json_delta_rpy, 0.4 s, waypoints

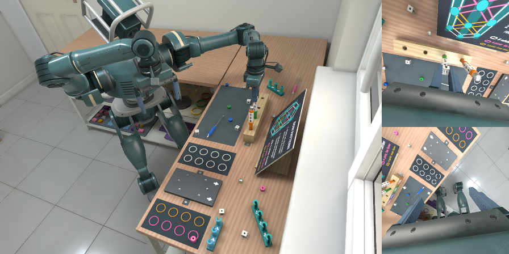R 415 -17 1100, 0 0 -100, 0 -100 0, 110. L 406 383 923, 6 -1 -100, 62 -78 4, 15. Base. Camera 1105 -186 1638, -68 25 -69, 46 88 -13

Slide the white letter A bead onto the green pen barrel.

{"right": {"position": {"x": 0.6, "y": -0.2, "z": -0.5}, "rotation": {"roll": 0.0, "pitch": 0.1, "yaw": 0.0}}, "left": {"position": {"x": 3.5, "y": -0.4, "z": -19.4}, "rotation": {"roll": 0.8, "pitch": 3.1, "yaw": 0.0}, "grip": 0.26}, "base": {"forward": 0.0, "left": -0.1, "turn_left": 0.0}}
